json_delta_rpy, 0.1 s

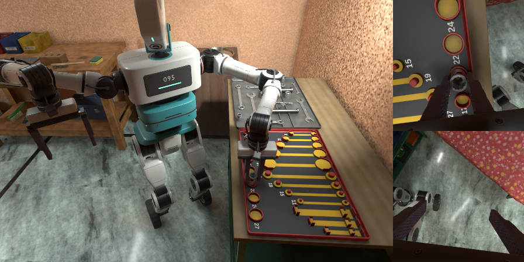R 299 -411 258, 0 0 -100, 0 -100 0, 128. L 544 160 53, -1 1 -100, -50 -86 0, 34. Base. Camera 1028 -267 787, -72 30 -63, 43 90 -5

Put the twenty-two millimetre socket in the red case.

{"left": {"position": {"x": -0.2, "y": 0.0, "z": -4.0}, "grip": 0.18}}
